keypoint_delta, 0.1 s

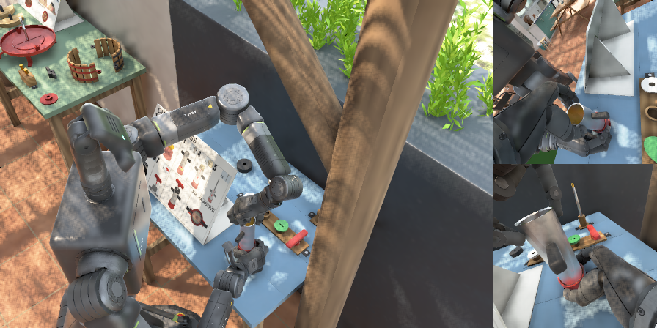R 28 1323 851, -24 58 78, 96 1 28, 52, tips 15 15 124, 23 82 125, 6 82 125, -10 42 56, -22 41 51. L 27 1187 857, 0 100 0, 99 0 -14, 48, tips 15 -13 124, 24 -76 125, 6 -76 125, -10 -43 56, -22 -42 51. Base. Camera 1352, 2 74 68, 100 -2 0

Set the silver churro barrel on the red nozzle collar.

R500500501513500503485500495t502535490i499482497m500481495r500499501l500500500 L500500501507500537492500461t500506500i500492500m500492500r500501502l501503503 B500500500
